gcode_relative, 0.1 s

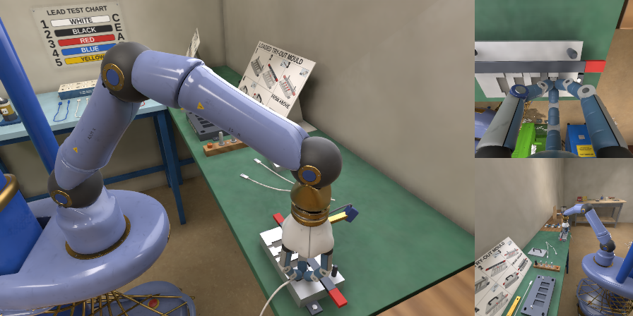R 529 -234 45, 1 -1 -100, -25 -97 1, 4, tips 0 -10 146, 9 5 147, -8 4 146. Base. Camera 387 -556 532, 7 83 -55, 99 -11 -4

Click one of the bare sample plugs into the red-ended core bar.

G91 G1 X1.5 Y0.5 Z0.0 A0.0 B0.0 C0.0 S6.0
